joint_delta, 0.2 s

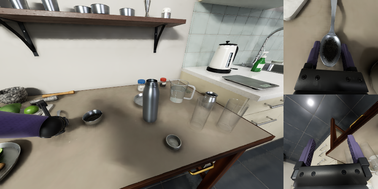R joints -3 132 40 98 -46 101 -148, 321 -231 238, 0 0 -100, 0 100 0, 68. L joints 36 118 -68 117 25 -53 -55, 247 548 23, 27 77 -57, 94 -33 0, 43. Torso joints 196. Camera 158 47 363, 76 44 -48, 50 -87 0

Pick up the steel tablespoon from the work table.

L513545448582464468566492
